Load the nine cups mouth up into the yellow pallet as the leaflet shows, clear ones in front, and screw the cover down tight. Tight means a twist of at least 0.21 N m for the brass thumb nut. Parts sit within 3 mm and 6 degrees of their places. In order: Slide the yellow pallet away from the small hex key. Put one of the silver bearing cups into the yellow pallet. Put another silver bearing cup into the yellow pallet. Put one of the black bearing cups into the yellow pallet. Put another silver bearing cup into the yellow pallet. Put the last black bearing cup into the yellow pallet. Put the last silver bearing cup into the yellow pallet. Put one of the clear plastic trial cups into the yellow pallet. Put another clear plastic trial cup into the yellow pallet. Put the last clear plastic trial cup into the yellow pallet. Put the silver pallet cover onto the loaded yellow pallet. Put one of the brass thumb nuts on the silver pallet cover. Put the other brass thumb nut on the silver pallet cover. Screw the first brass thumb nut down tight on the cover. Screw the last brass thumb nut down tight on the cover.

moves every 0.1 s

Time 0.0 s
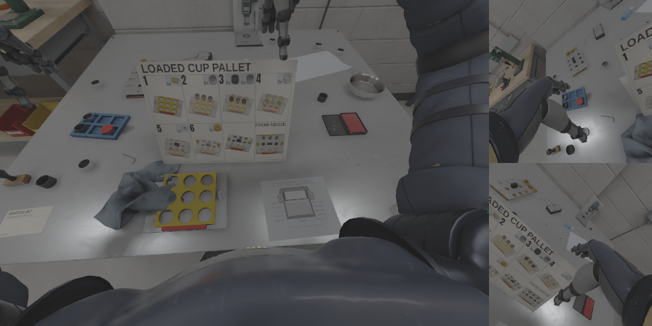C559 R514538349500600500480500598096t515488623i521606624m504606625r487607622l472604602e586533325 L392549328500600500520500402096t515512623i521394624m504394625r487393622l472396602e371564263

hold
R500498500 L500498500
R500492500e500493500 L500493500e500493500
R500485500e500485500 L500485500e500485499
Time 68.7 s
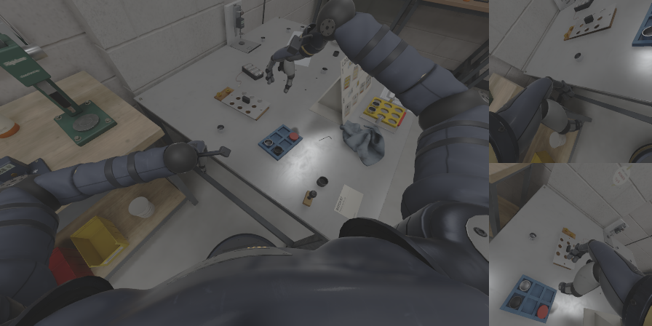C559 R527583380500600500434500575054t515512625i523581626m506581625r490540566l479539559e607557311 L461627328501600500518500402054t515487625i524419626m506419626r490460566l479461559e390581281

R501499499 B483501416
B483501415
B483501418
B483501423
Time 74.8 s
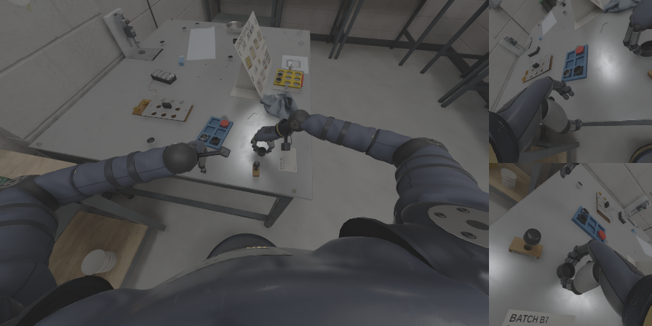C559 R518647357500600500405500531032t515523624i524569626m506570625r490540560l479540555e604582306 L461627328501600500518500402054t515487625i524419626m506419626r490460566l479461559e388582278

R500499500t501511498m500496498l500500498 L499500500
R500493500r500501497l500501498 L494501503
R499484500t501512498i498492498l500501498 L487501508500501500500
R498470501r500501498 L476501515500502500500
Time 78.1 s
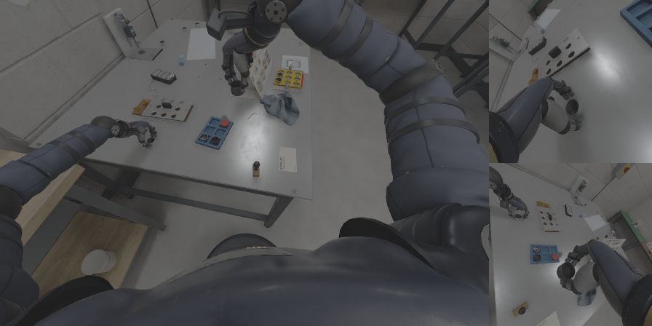C559 R494566354500600500443500582032t516523625i524569626m506569625r490543556l478542551e582549328 L390646369499600500495500400054t515487625i524419626m506419626r490460566l479461559e377574270

Lt500494500i500505500
Lt500494500i500506500m500506500
Lt500495500i500506500m500506500
Lt500496500i500506500m500506500
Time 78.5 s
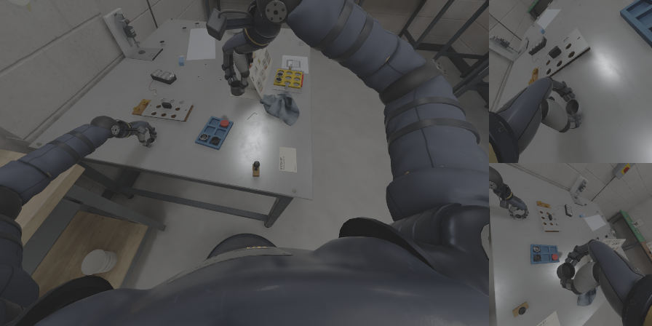C559 R494566354500600500443500582032t516523625i524569626m506569625r490543556l478542551e582549328 L390646369499600500495500400040t515481625i524425626m506426626r490460566l479461559e377574270

Lt500496500i500507500m500506500
Lt500495500i500507500m500506500
Lt500500499i500502500m500503500
Lt500495499i500503499m500502499r500500499l500500499
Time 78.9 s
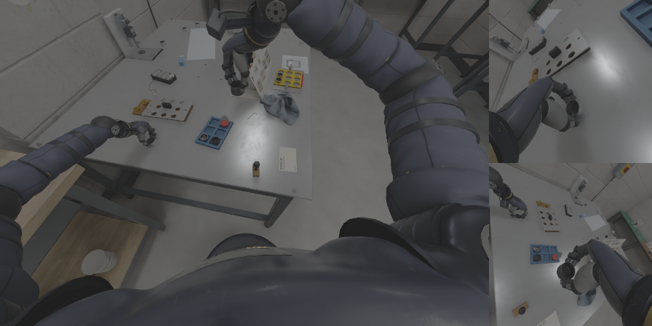C559 R494566354500600500443500582032t516523625i524569626m506569625r490543556l478542551e582549328 L390646369499600500495500400034t515480625i524431626m506431626r490460566l479461559e377574270

Lr500500497l500500498
Lt501493499i500503499m500502499l500500497
Lr500500497
Lm500503499l500499498
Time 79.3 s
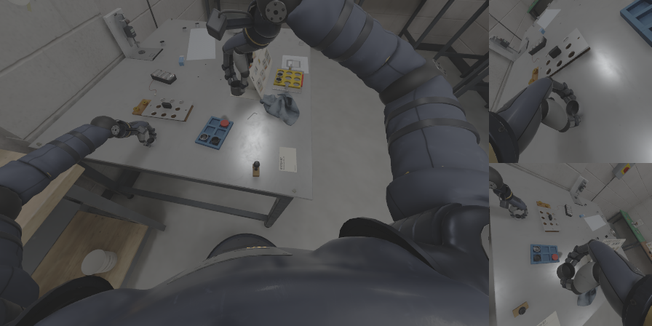C559 R494566354500600500443500582032t516523625i524569626m506569625r490543556l478542551e582549328 L390646369499600500495500400033t515479624i524431626m506431626r490460562l479460556e377574270

hold
Lr500499499
hold
hold
L501499500
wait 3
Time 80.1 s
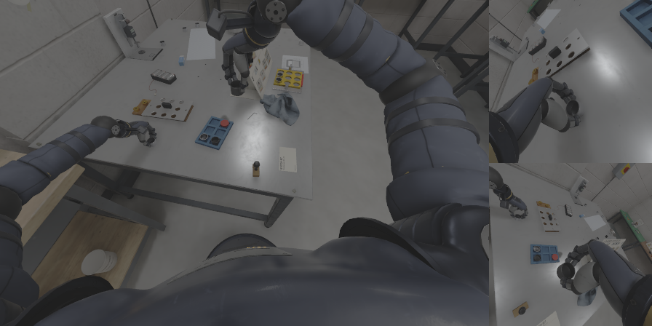C559 R494566354500600500443500582032t516523625i524569626m506569625r490543556l478542551e582549328 L390646369499600500495500400033t515479624i524431626m506431626r490459561l479459555e377574270

L500492500
L501483500
L502469500
L506459499
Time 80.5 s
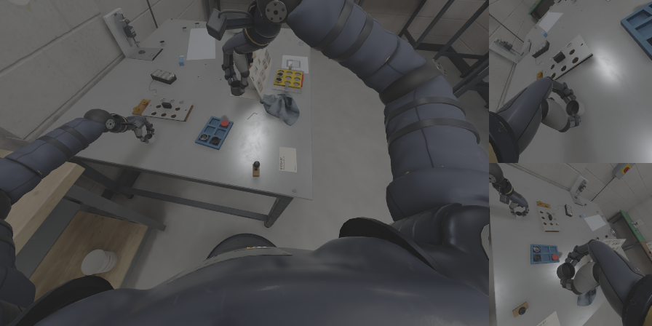C559 R494566354500600500443500582032t516523625i524569626m506569625r490543556l478542551e582549328 L391637369499600500495500400033t515479624i524431626m506431626r490459561l479459555e376571269

L515454497
L527455495
L534458493e496483501
L538461492e499485505
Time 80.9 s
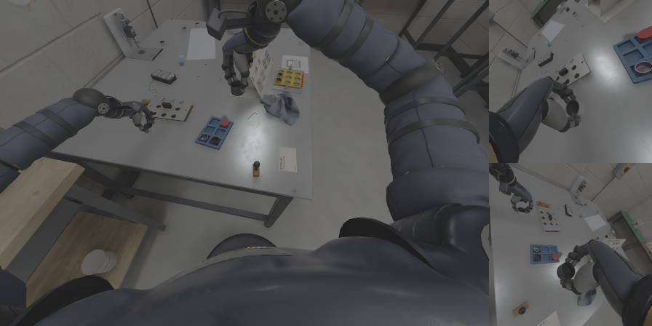C559 R494566354500600500443500582032t516523625i524569626m506569625r490543556l478542551e582549328 L402619367499600500495500400033t515479624i524431626m506431626r490459561l479459555e373564267

L540463492499499500500e501485507
L542465492
L543466492
L543467492
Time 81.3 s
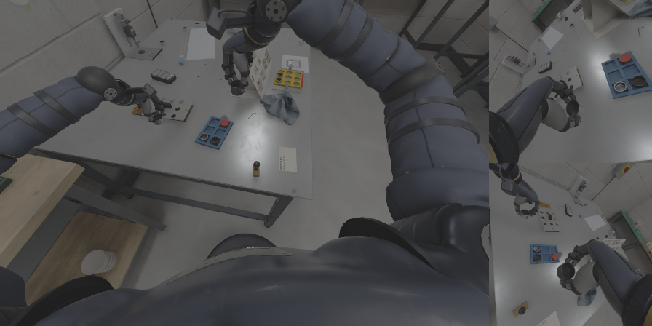C559 R494566354500600500443500582032t516523625i524569626m506569625r490543556l478542551e582549328 L418605364499600500496500400033t515479624i524431626m506431626r490459561l479459555e374559271

L540468493
L537472493500499500500
L528479495
L517487497
